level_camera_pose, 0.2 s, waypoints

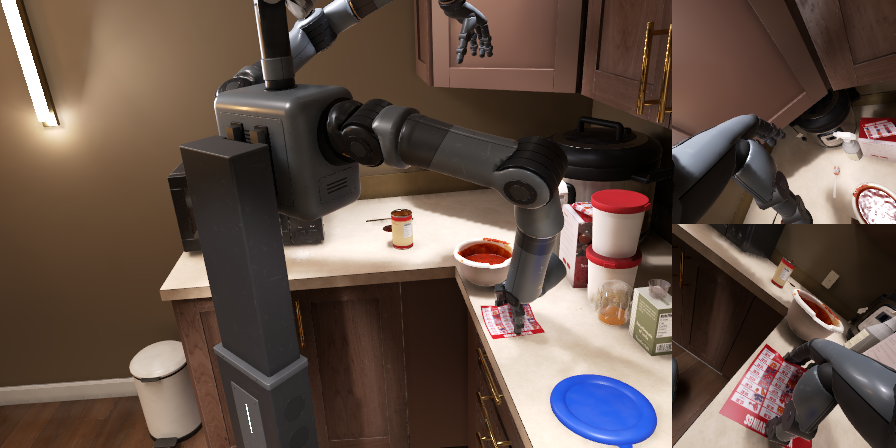R 352 747 1104, -6 100 6, -1 -6 100, 89, tips 12 3 122, 29 106 123, 6 110 124, -18 110 120. L 331 159 1401, 0 100 0, -71 0 -70, 96, tips 17 13 122, 29 -106 123, 6 -107 125, -18 -107 121. Camera 1675, -4 38 92, 100 10 0
R588687526494600506499494600089t500500500i500500500m500500500r500500500 L583540600500600500429500430096t500500500i500500500m500500500r500500500

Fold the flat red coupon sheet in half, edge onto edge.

R588688526494600503498496600096t499492501i500503498
